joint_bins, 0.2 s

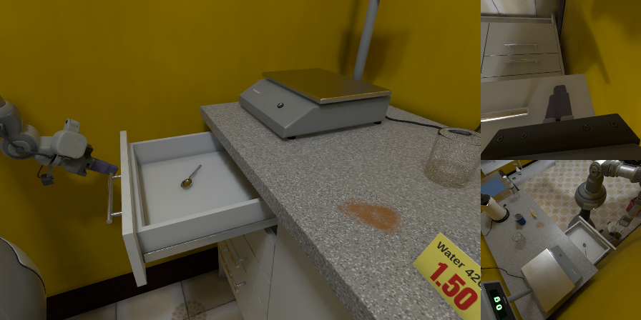R joints -51 72 -12 101 84 -38 -7, 511 200 779, 66 -39 -64, 51 86 0, 0. Torso joints 183. Camera 48 -405 1199, 80 33 -50, 39 -92 1

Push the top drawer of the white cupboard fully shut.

134 130 125 125 123 131 128 0 128
